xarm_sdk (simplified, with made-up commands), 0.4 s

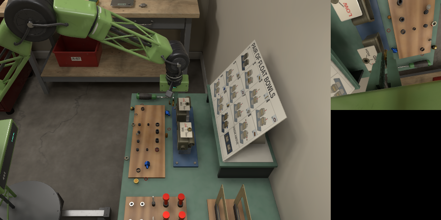R 931 30 1047, 0 0 -100, -98 20 0, 8. Base. Camera 740 -722 1866, 14 65 -75, 98 -20 1
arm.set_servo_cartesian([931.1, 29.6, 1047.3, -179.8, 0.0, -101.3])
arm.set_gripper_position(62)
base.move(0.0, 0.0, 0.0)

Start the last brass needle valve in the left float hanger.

arm.set_servo_cartesian([957.4, 33.6, 1057.1, -179.9, 0.0, -67.1])
arm.set_gripper_position(0)
base.move(0.1, 0.0, 0.0)
